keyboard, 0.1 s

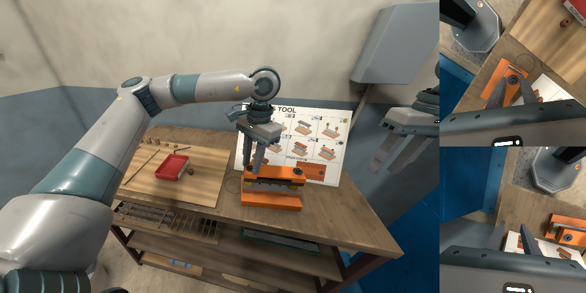R 458 277 306, 0 100 0, -100 0 8, 42. L 105 327 373, 0 100 0, -55 0 84, 36. Base. Head 22 33. Camera 463, 0 55 83, 100 0 0

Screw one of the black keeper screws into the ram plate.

L> r1 q7
